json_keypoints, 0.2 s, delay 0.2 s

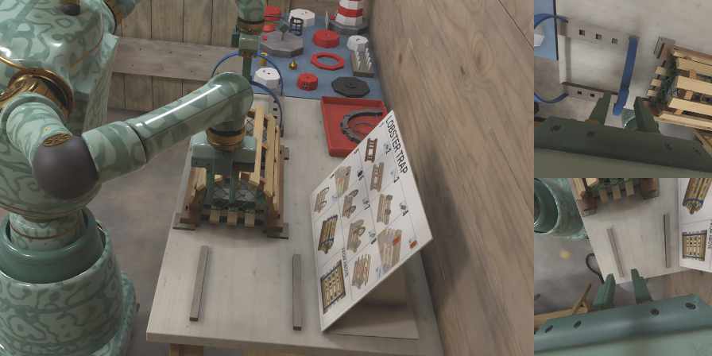R 461 -307 228, 0 1 -100, 100 0 0, 29. L 478 271 178, 0 0 -100, 0 -100 0, 40. Base. Camera 506 -1212 956, 3 80 -60, 100 3 9
{"right": {"points": [461.4, -307.9, 347.7, 436.6, -307.1, 227.8, 485.6, -306.9, 227.7]}, "left": {"points": [478.0, 271.1, 298.3, 477.5, 240.9, 178.3, 477.5, 301.0, 178.2]}, "base": [0.0, 0.0, 0.000]}

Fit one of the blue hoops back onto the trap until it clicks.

{"right": {"points": [461.4, -307.8, 347.7, 436.8, -307.0, 227.7, 485.7, -306.8, 227.6]}, "left": {"points": [477.4, 271.7, 282.3, 477.2, 241.6, 162.3, 477.2, 301.7, 162.3]}}
